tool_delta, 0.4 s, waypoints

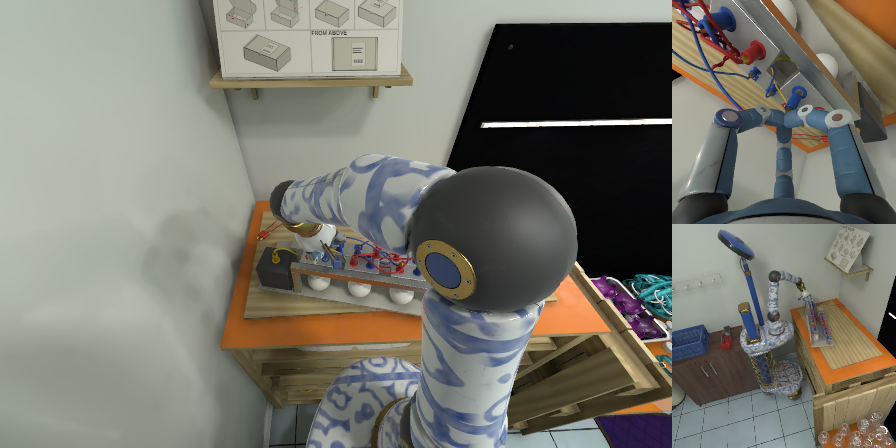R -25 528 435, 20 91 37, -98 21 1, 0, tips 0 -6 135, 5 4 134, -7 4 136. Base. Head -3 46. Camera 1597, 0 72 70, 100 0 0

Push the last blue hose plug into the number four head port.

R504503500497505500501t500511492i489493490m514492488 B500500500 E500501
